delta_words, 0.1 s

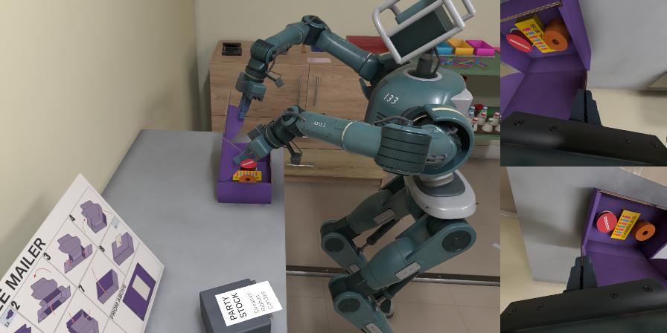R -20 570 1205, -31 95 -8, 40 5 -92, 2. L -20 579 947, -67 69 28, -44 -5 -90, 2. Base. Camera 739, 1 54 84, 100 -1 0

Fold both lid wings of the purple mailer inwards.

R right 10 down 5 near 12 tipnear 2 cw 15 tipleft 4 close 2 L right 8 down 5 away 14 tipaway 2 ccw 16 tipleft 4 close 2 B500500500
